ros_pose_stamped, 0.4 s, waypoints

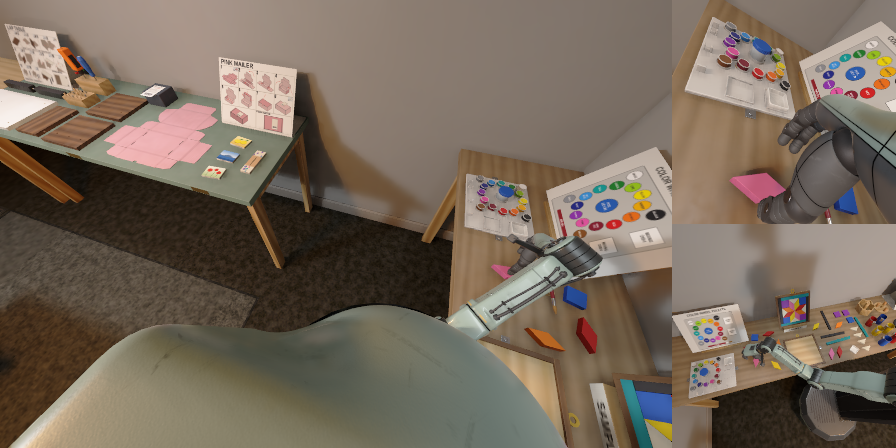R 670 -294 82, 1 0 -100, 96 -28 1, 73, tips 19 8 149, 30 100 150, 8 101 150, -13 48 80. Base. Camera 92 36 765, 49 29 -82, 51 -86 0
pose: {position: {x: 0.6700, y: -0.2938, z: 0.0817}, orientation: {x: 0.800, y: 0.600, z: 0.003, w: 0.004}}
gripper: {position: 0.0730}
thumb: {thumb_x: 0.0193, thumb_y: 0.0084, thumb_z: 0.1488}
index: {index_x: 0.0304, index_y: 0.1004, index_z: 0.1498}
middle: {middle_x: 0.0080, middle_y: 0.1006, middle_z: 0.1498}
ring: {ring_x: -0.0133, ring_y: 0.0481, ring_z: 0.0797}
base: {forward: 0.0000, left: 0.0000, turn_left: 0.000}

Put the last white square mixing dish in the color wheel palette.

pose: {position: {x: 0.5598, y: -0.3053, z: 0.0805}, orientation: {x: 0.890, y: 0.457, z: 0.000, w: -0.001}}
gripper: {position: 0.0665}
thumb: {thumb_x: 0.0193, thumb_y: 0.0115, thumb_z: 0.1488}
index: {index_x: 0.0314, index_y: 0.1004, index_z: 0.1498}
middle: {middle_x: 0.0080, middle_y: 0.1014, middle_z: 0.1498}
ring: {ring_x: -0.0133, ring_y: 0.0491, ring_z: 0.0797}
